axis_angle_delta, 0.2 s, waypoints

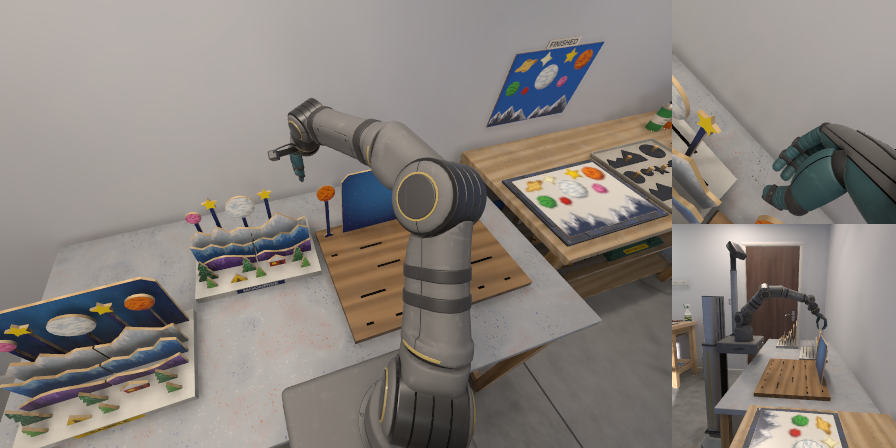R 616 35 257, -9 0 -100, 100 1 -9, 16, tips 12 25 104, 17 54 105, 3 54 105. Base. Head -18 49. Camera 14 134 760, 62 -20 -75, -31 -95 0

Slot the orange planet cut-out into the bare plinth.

position: -0.5 -5.0 -1.1; rotation: 0.28 0.96 0.00 0.5; gripper: 1.6; thumb: 0.0 0.1 0.0; index: 0.0 0.0 0.0; middle: 0.0 0.0 0.0
base: 0.0 0.0 0.0
